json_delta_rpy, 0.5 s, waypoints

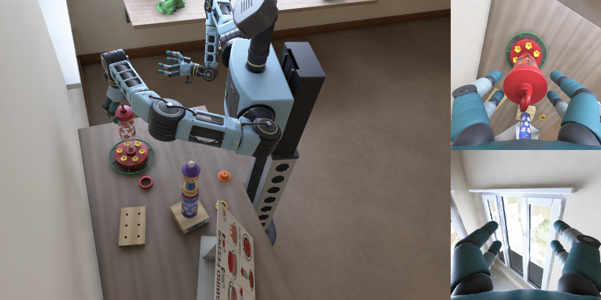R 330 -475 186, 92 -40 0, 40 92 0, 85, tips 18 -51 131, 19 51 131, -19 50 131, -19 -50 131. L 491 -69 268, 0 1 -100, -81 -59 -1, 73, tips 19 44 131, 19 -44 131, -19 -45 131, -19 45 131. Base. Camera 343 846 1162, -17 -61 -77, -98 15 10

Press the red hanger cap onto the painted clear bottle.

{"right": {"position": {"x": 0.3, "y": -0.1, "z": -0.3}, "thumb": {"thumb_x": 0.0, "thumb_y": -0.2, "thumb_z": 0.0}, "index": {"index_x": 0.0, "index_y": 0.3, "index_z": 0.0}, "middle": {"middle_x": 0.0, "middle_y": 0.3, "middle_z": 0.0}, "ring": {"ring_x": 0.0, "ring_y": -0.9, "ring_z": -0.1}}, "left": {"position": {"x": -0.2, "y": -0.2, "z": 49.1}, "grip": 0.72, "thumb": {"thumb_x": 0.0, "thumb_y": 4.0, "thumb_z": 0.0}, "index": {"index_x": 0.0, "index_y": -4.0, "index_z": 0.0}, "middle": {"middle_x": 0.0, "middle_y": -3.0, "middle_z": 0.0}, "ring": {"ring_x": 0.0, "ring_y": 3.9, "ring_z": -0.2}}, "base": {"forward": -0.1, "left": 0.1, "turn_left": 0.0}}
